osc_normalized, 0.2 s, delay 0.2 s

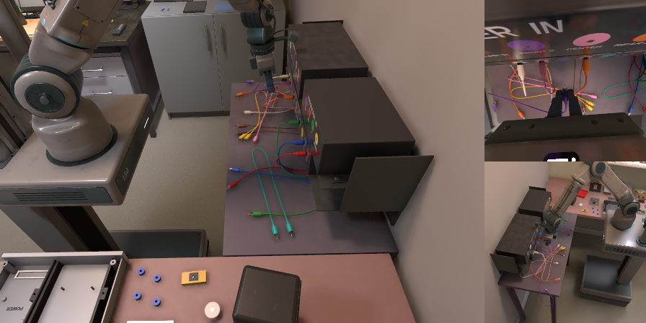R 532 281 940, 18 1 -98, 2 -100 0, 11. Base. Camera 476 -540 1427, -4 71 -70, 100 1 -4

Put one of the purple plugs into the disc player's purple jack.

[0.082, 0.001, -0.009, 0.000, 0.000, 0.000, 1.00, 0.000, 0.000, 0.000]
